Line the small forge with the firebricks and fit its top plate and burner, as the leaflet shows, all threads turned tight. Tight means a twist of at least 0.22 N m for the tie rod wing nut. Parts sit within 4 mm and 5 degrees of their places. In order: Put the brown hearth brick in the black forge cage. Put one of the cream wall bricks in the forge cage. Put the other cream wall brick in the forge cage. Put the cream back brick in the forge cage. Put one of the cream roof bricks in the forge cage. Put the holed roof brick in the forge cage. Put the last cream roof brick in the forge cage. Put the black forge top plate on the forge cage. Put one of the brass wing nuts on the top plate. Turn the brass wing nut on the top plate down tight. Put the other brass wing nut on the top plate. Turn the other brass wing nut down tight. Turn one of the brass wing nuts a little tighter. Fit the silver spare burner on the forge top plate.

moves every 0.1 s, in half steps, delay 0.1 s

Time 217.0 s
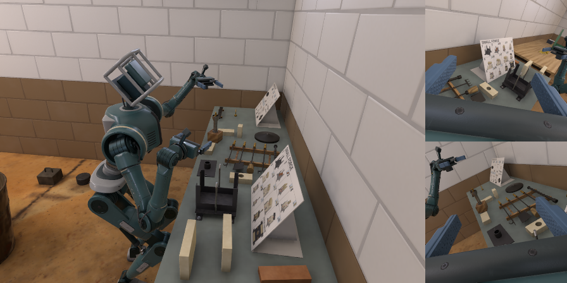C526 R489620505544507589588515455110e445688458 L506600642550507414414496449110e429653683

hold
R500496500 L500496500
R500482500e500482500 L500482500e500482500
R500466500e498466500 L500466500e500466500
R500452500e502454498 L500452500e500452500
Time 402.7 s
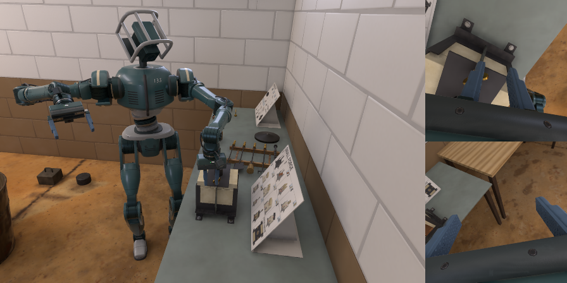C526 R381604475550555433420500440110e291592551 L502659478500600500401500488033e517602552

L488500539
L499502542
L512502538
L521502524
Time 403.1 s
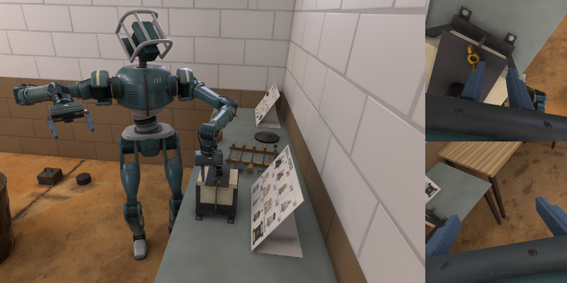C526 R381604475550554433420500440110e290592551 L500659486500600499401500488032e523603557

L527500510
L530502496
L529502483
L520500469
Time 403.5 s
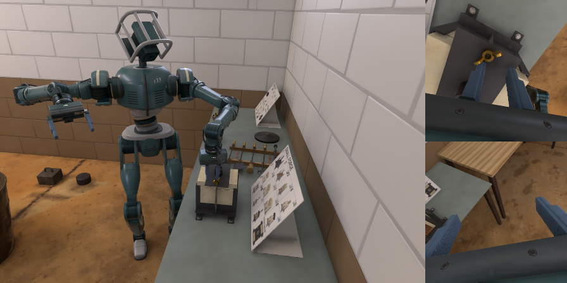C526 R381604475550554433420500440110e290592551 L505659487499600500401499488031e526603560

L511500459
L499500459
L488500464
L479500476
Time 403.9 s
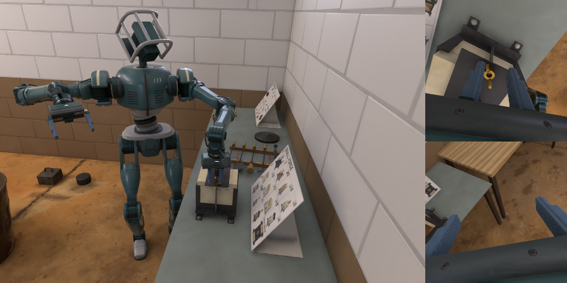C526 R381604475550555433420500440110e291592551 L506659480499600500401499487033e520602554

L470498490
L469498505
L470500518
L480500534
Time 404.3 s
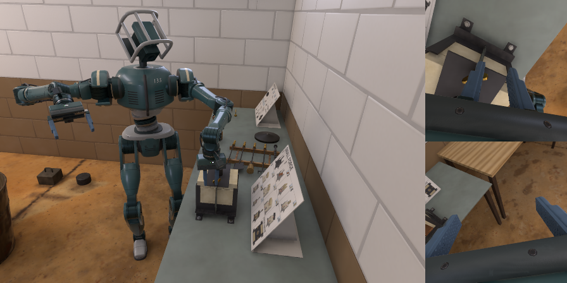C526 R381604475550555433420500440110e291592551 L501659478500600500401500488033e517602552

L489502541
L501502541
L511500534
L510488519
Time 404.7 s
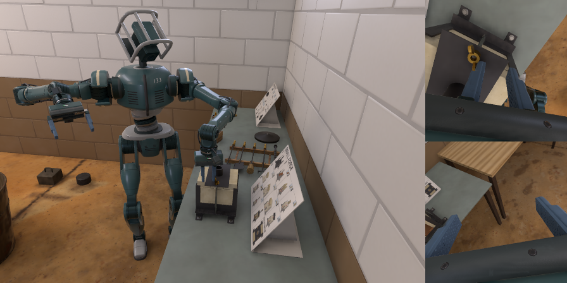C526 R381604475550554433420500440110e290592551 L500659486500600499401499488032e523603557

L506478503
L521476488
L541486479
L540496481
